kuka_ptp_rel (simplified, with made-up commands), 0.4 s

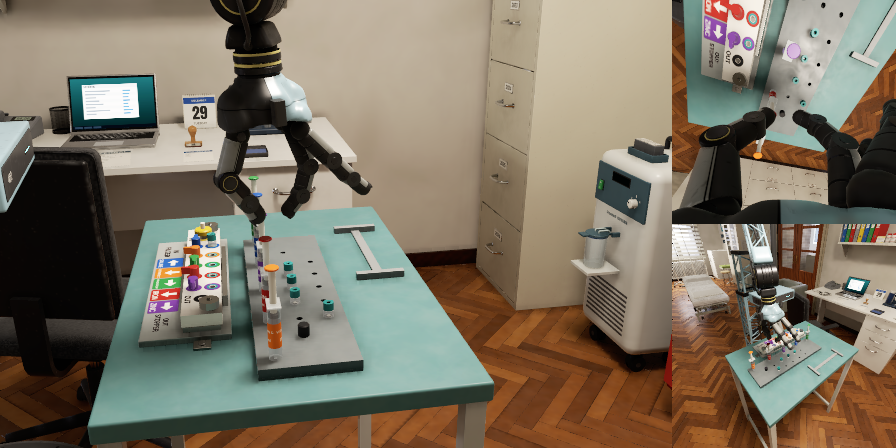R joints 60 26 27 111 -13 44 -36, 549 -365 180, 6 2 -100, 98 18 6, 23, tips 0 -24 176, 30 124 157, 0 22 178, -30 122 159. Torso joints 523. Camera 394 -1228 466, 25 91 -34, 96 -27 -1

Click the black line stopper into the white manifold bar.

PTP_REL {A1 -3.19, A2 7.27, A3 -6.72, A4 -6.31, A5 -0.57, A6 -2.19, A7 10.48}
GRIP(23.3)
